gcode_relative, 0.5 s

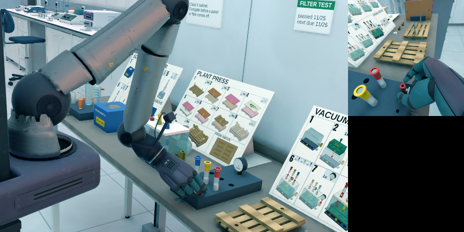R 448 -138 838, 66 -17 -73, -25 -97 0, 14, tips 15 27 124, 15 67 125, 6 44 74, -10 40 66, -21 39 59. Base. Camera -375 -707 1340, 74 61 -29, 65 -76 7

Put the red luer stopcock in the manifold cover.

G91 G1 X0.0 Y0.0 Z0.0 A0.0 B0.0 C0.0 S6.0
M100 (thumb) -0.2 4.5 0.0
M100 (index) 0.6 -5.8 -0.1
